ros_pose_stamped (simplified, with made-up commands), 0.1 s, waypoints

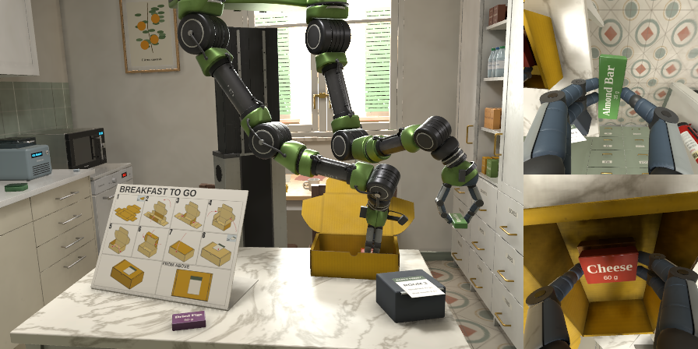R 440 123 909, -9 -11 -99, 78 -62 0, 70, tips 0 -45 145, 12 42 146, -12 42 146. L 598 289 1026, 4 -4 -100, 63 77 0, 27, tips 0 21 145, 12 -23 146, -12 -23 146. Base. Camera 1455 -690 1381, -89 42 -18, 43 90 -4
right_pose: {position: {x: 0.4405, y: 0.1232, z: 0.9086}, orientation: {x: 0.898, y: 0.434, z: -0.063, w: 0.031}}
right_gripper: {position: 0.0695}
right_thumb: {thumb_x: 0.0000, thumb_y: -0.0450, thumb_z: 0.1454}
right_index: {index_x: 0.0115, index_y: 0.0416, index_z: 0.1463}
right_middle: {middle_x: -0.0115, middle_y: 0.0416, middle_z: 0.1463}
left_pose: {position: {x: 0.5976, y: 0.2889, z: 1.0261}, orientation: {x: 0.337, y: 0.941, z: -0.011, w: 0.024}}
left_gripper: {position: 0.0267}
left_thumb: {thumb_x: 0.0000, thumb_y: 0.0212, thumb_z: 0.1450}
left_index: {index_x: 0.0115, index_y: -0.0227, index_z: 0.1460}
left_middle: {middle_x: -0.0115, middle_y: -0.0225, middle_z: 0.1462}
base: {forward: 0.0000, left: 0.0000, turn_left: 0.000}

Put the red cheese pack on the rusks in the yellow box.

right_pose: {position: {x: 0.4404, y: 0.1241, z: 0.9042}, orientation: {x: 0.898, y: 0.434, z: -0.062, w: 0.031}}
right_gripper: {position: 0.0550}
right_thumb: {thumb_x: 0.0000, thumb_y: -0.0281, thumb_z: 0.1433}
right_index: {index_x: 0.0115, index_y: 0.0284, index_z: 0.1455}
right_middle: {middle_x: -0.0115, middle_y: 0.0283, middle_z: 0.1454}
left_pose: {position: {x: 0.5976, y: 0.2893, z: 1.0271}, orientation: {x: 0.332, y: 0.943, z: -0.010, w: 0.023}}
left_gripper: {position: 0.0126}
left_thumb: {thumb_x: 0.0000, thumb_y: 0.0078, thumb_z: 0.1408}
left_index: {index_x: 0.0115, index_y: -0.0113, index_z: 0.1432}
left_middle: {middle_x: -0.0115, middle_y: -0.0113, middle_z: 0.1428}
base: {forward: 0.0005, left: 0.0007, turn_left: 0.000}
